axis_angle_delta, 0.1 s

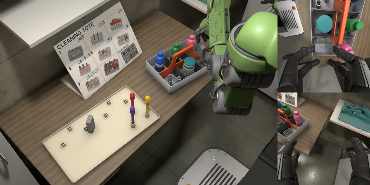R 326 -489 259, 73 15 -67, 36 -92 18, 126, tips 18 -74 147, 18 74 147, -18 74 147, -18 -74 147. L 413 -194 191, 10 -6 -99, 98 -19 11, 37, tips 18 26 147, 18 -26 146, -18 -18 144, -18 18 144. Base. Camera -79 778 1204, 41 -43 -80, -73 -68 -1

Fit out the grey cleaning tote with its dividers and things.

right position: 0.0 0.0 0.0; rotation: -0.88 -0.32 0.34 0.1; index: 0.0 0.0 0.0; middle: 0.0 0.0 0.0
left position: -0.3 -1.1 -3.5; rotation: -0.87 -0.38 -0.32 1.6; gripper: 2.2; thumb: 0.0 -0.6 -0.1; index: 0.0 0.8 -0.2; middle: 0.0 -0.1 0.0; ring: 0.0 0.1 0.0
base: 0.0 0.0 0.0
